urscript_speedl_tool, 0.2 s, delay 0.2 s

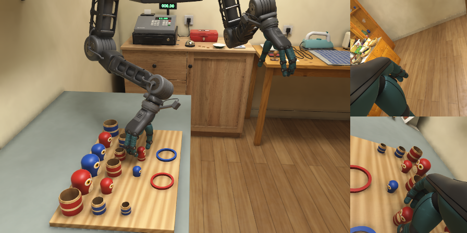R -111 543 789, 0 100 1, -72 1 -70, 42, tips 15 18 124, 24 75 125, 6 75 125, -10 40 66. L 350 301 948, 0 100 0, -52 0 85, 96, tips 15 12 123, 21 -106 124, 4 -106 125, -13 -107 122. Base. Camera 1405, 1 47 89, 100 -1 0

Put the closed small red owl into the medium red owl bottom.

speedl(in_tool([0.000, 0.000, 0.000, 0.00, 0.00, 0.00]), a=5) # right
rq_move(177) # right
set_thumb([0.000, 0.009, 0.000]) # right
set_index([0.000, -0.010, 0.000]) # right
set_middle([0.000, -0.013, 0.000]) # right
set_ring([0.000, 0.000, 0.000]) # right
speedl(in_tool([0.000, 0.000, 0.000, 0.00, 0.00, 0.00]), a=5) # left
rq_move(0) # left
set_thumb([0.000, 0.000, 0.000]) # left
set_index([0.000, 0.000, 0.000]) # left
set_middle([0.000, 0.000, 0.000]) # left
set_ring([0.000, 0.000, 0.000]) # left
set_base([0.000, 0.000, 0.00])
